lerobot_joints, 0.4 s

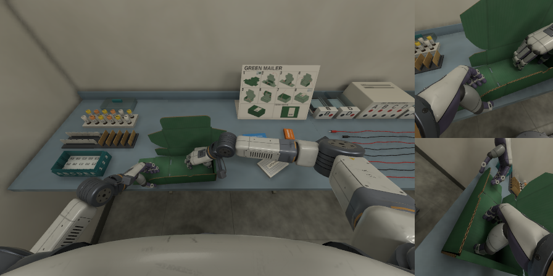R joints 59 29 -91 101 64 -42 -17, 437 36 17, 12 1 -99, 2 100 1, 69, tips 12 4 124, 20 88 125, 4 89 125, -13 89 122, -27 91 109. L joints -28 38 3 129 43 -50 32, 375 226 39, 3 -50 -87, -100 -6 0, 49, tips 15 -15 124, 21 -79 125, 4 -79 125, -12 -80 122, -28 -82 109. Torso joints 732. Base. Head 0 52. Camera 122 -1 637, 62 0 -79, 0 -100 0
{"right_j1.pos": 59.0, "right_j2.pos": 28.6, "right_j3.pos": -91.0, "right_j4.pos": 101.4, "right_j5.pos": 63.9, "right_j6.pos": -42.3, "right_j7.pos": -17.1, "right_grip.pos": 72, "right_thumb_x.pos": 12.0, "right_thumb_y.pos": 3.9, "right_thumb_z.pos": 124.0, "right_index_x.pos": 19.6, "right_index_y.pos": 87.5, "right_index_z.pos": 124.9, "right_middle_x.pos": 3.8, "right_middle_y.pos": 89.1, "right_middle_z.pos": 125.0, "right_ring_x.pos": -12.9, "right_ring_y.pos": 89.4, "right_ring_z.pos": 121.8, "right_little_x.pos": -27.0, "right_little_y.pos": 90.5, "right_little_z.pos": 108.7, "left_j1.pos": -27.8, "left_j2.pos": 38.0, "left_j3.pos": 2.6, "left_j4.pos": 128.6, "left_j5.pos": 43.5, "left_j6.pos": -49.7, "left_j7.pos": 31.5, "left_grip.pos": 52, "left_thumb_x.pos": 15.2, "left_thumb_y.pos": -14.7, "left_thumb_z.pos": 124.4, "left_index_x.pos": 20.9, "left_index_y.pos": -79.1, "left_index_z.pos": 125.5, "left_middle_x.pos": 4.0, "left_middle_y.pos": -79.3, "left_middle_z.pos": 125.1, "left_ring_x.pos": -12.4, "left_ring_y.pos": -79.8, "left_ring_z.pos": 121.6, "left_little_x.pos": -27.6, "left_little_y.pos": -81.7, "left_little_z.pos": 109.4, "t1.pos": 731.8, "forward.pos": 0.0, "left.pos": 0.0, "turn_left.pos": 0.0, "pan.pos": -0.1, "tilt.pos": 51.9}

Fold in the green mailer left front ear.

{"right_j1.pos": 58.2, "right_j2.pos": 28.4, "right_j3.pos": -91.7, "right_j4.pos": 100.2, "right_j5.pos": 64.2, "right_j6.pos": -41.8, "right_j7.pos": -18.1, "right_grip.pos": 71, "right_thumb_x.pos": 14.6, "right_thumb_y.pos": 5.7, "right_thumb_z.pos": 124.5, "right_index_x.pos": 20.8, "right_index_y.pos": 88.4, "right_index_z.pos": 125.4, "right_middle_x.pos": 3.8, "right_middle_y.pos": 89.3, "right_middle_z.pos": 125.0, "right_ring_x.pos": -12.9, "right_ring_y.pos": 89.6, "right_ring_z.pos": 121.8, "right_little_x.pos": -27.3, "right_little_y.pos": 91.9, "right_little_z.pos": 108.2, "left_j1.pos": -12.2, "left_j2.pos": 33.0, "left_j3.pos": -6.6, "left_j4.pos": 122.7, "left_j5.pos": 37.4, "left_j6.pos": -56.7, "left_j7.pos": 35.4, "left_grip.pos": 52, "left_thumb_x.pos": 15.3, "left_thumb_y.pos": -15.1, "left_thumb_z.pos": 124.5, "left_index_x.pos": 20.9, "left_index_y.pos": -79.2, "left_index_z.pos": 125.5, "left_middle_x.pos": 4.0, "left_middle_y.pos": -79.0, "left_middle_z.pos": 125.1, "left_ring_x.pos": -12.3, "left_ring_y.pos": -80.0, "left_ring_z.pos": 121.7, "left_little_x.pos": -27.5, "left_little_y.pos": -81.4, "left_little_z.pos": 109.3, "t1.pos": 730.7, "forward.pos": 0.0, "left.pos": 0.0, "turn_left.pos": 0.0, "pan.pos": -0.2, "tilt.pos": 51.9}
